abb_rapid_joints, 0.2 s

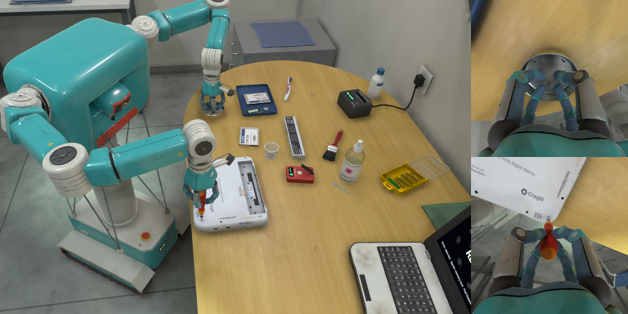R joints 92 46 -68 74 93 -97 124, 570 -204 880, 0 -2 -100, 23 -97 2, 17, tips 0 -16 122, 14 0 122, 0 14 122, -16 0 122. L joints 73 83 -73 137 -94 78 17, 332 292 775, 0 0 -100, 58 -82 0, 22, tips 0 17 123, 18 0 123, 0 -18 123, -18 0 123. Torso joints 296. Base. Camera 921 -764 1674, -30 65 -69, 90 44 3
T_ROB_R: MoveAbsJ [92.3,45.9,-67.9,73.5,92.6,-97.2,123.7], vmax, fine, tool0;
T_ROB_R: g_MoveTo 16.6;
T_ROB_R: Set_thumb [0.0,-15.7,121.7];
T_ROB_R: Set_index [14.0,0.0,122.1];
T_ROB_R: Set_middle [0.0,14.3,122.0];
T_ROB_R: Set_ring [-16.2,0.0,122.0];
T_ROB_L: MoveAbsJ [72.7,82.6,-73.2,137.4,-93.9,77.8,16.7], vmax, fine, tool0;
T_ROB_L: g_MoveTo 21.9;
T_ROB_L: Set_thumb [0.0,17.5,122.8];
T_ROB_L: Set_index [17.8,0.0,123.0];
T_ROB_L: Set_middle [0.0,-17.9,123.4];
T_ROB_L: Set_ring [-17.6,0.0,123.4];
Set_torso [296.3];
Set_base [0.0,0.0,0.0];

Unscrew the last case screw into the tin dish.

T_ROB_R: MoveAbsJ [93.7,46.3,-69.2,73.1,94.1,-97.0,146.9], vmax, fine, tool0;
T_ROB_R: g_MoveTo 1.9;
T_ROB_R: Set_thumb [0.0,15.0,97.9];
T_ROB_R: Set_index [-25.0,7.0,86.1];
T_ROB_R: Set_middle [5.0,-25.6,84.0];
T_ROB_R: Set_ring [22.8,8.0,87.0];
T_ROB_L: MoveAbsJ [73.4,83.2,-72.7,137.8,-93.0,78.2,16.7], vmax, fine, tool0;
T_ROB_L: g_MoveTo 21.8;
T_ROB_L: Set_thumb [0.0,17.0,122.8];
T_ROB_L: Set_index [17.9,0.0,123.0];
T_ROB_L: Set_middle [0.0,-18.0,123.4];
T_ROB_L: Set_ring [-17.7,0.0,123.3];
Set_torso [291.2];
